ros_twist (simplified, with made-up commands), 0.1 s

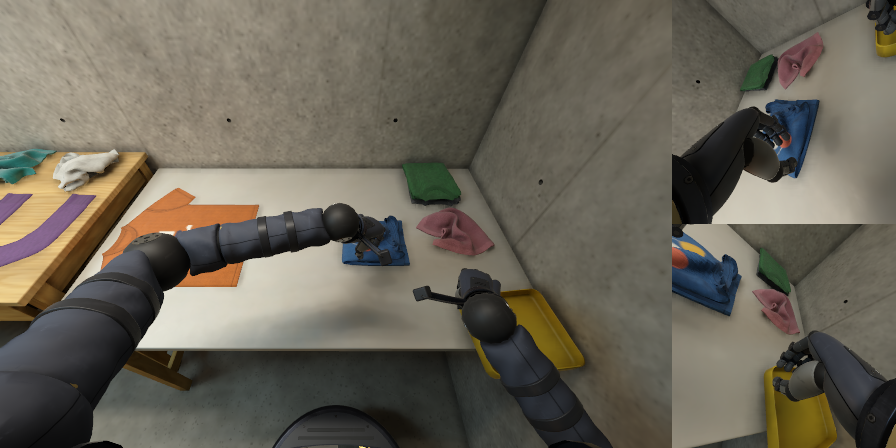R 401 -297 100, 8 -18 -98, 92 -38 14, 15, tips 15 33 124, 21 62 125, 4 64 125, -13 63 122, -28 65 109. L 530 -81 113, 6 6 -100, -71 71 0, 28, tips 15 -25 124, 21 -69 125, 4 -68 125, -12 -69 122, -28 -71 109. Base. Head 0 49. Camera 128 -1 676, 66 0 -75, 0 -100 0

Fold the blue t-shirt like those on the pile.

right_twist: {linear: {x: -0.008, y: -0.164, z: -0.012}, angular: {x: 0.02, y: 0.21, z: -0.30}}
right_gripper: {position: 0.013}
right_thumb: {thumb_x: -0.005, thumb_y: -0.064, thumb_z: 0.014}
right_index: {index_x: 0.000, index_y: 0.023, index_z: 0.010}
right_middle: {middle_x: 0.000, middle_y: 0.000, middle_z: 0.000}
right_ring: {ring_x: 0.000, ring_y: 0.000, ring_z: 0.000}
right_little: {little_x: 0.000, little_y: 0.000, little_z: 0.000}
left_twist: {linear: {x: 0.000, y: 0.000, z: 0.000}, angular: {x: 0.00, y: 0.00, z: 0.00}}
left_gripper: {position: 0.028}
left_thumb: {thumb_x: 0.000, thumb_y: 0.000, thumb_z: 0.000}
left_index: {index_x: 0.000, index_y: 0.000, index_z: 0.000}
left_middle: {middle_x: 0.000, middle_y: 0.000, middle_z: 0.000}
left_ring: {ring_x: 0.000, ring_y: 0.000, ring_z: 0.000}
left_little: {little_x: 0.000, little_y: 0.000, little_z: 0.000}
cmd_vel: {linear: {x: 0.000, y: 0.000}, angular: {z: 0.00}}
head: {pan: 0.00, tilt: 0.00}
